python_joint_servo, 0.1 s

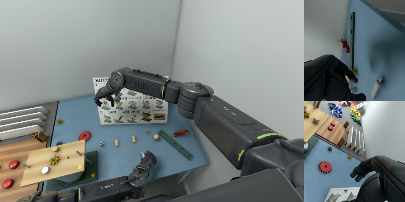R joints 64 5 -77 54 84 -47 -31, 585 91 252, -1 5 -100, 34 94 4, 46, tips 13 10 104, 20 68 105, 5 69 105, -9 34 55, -18 33 50. L joints 25 17 -98 85 -36 -48 33, 353 -48 53, 65 17 -74, -25 97 0, 13, tips 13 -21 104, 13 -57 105, 5 -37 62, -9 -34 55, -18 -33 50. Torso joints 926. Base. Camera 127 -19 809, 60 -15 -79, -25 -97 0
right.servo_j([1.116, 0.082, -1.350, 0.934, 1.459, -0.828, -0.544])
right.gripper.move(0.046)
right.move_thumb(0.013, 0.010, 0.104)
right.move_index(0.020, 0.068, 0.105)
right.move_middle(0.005, 0.069, 0.105)
right.move_ring(-0.009, 0.034, 0.055)
right.move_little(-0.018, 0.033, 0.050)
left.servo_j([0.444, 0.305, -1.703, 1.489, -0.635, -0.834, 0.581])
left.gripper.move(0.013)
left.move_thumb(0.013, -0.021, 0.104)
left.move_index(0.013, -0.057, 0.105)
left.move_middle(0.005, -0.037, 0.062)
left.move_ring(-0.009, -0.034, 0.055)
left.move_little(-0.018, -0.033, 0.050)
torso.move(0.926)
base.move(0.000, 0.000, 0.000)

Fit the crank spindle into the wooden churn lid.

right.servo_j([1.116, 0.082, -1.351, 0.935, 1.459, -0.828, -0.543])
right.gripper.move(0.045)
right.move_thumb(0.013, 0.011, 0.104)
right.move_index(0.020, 0.069, 0.105)
right.move_little(-0.018, 0.033, 0.049)
left.servo_j([0.440, 0.304, -1.702, 1.485, -0.650, -0.833, 0.590])
left.move_thumb(0.012, -0.021, 0.104)
left.move_ring(-0.009, -0.034, 0.054)
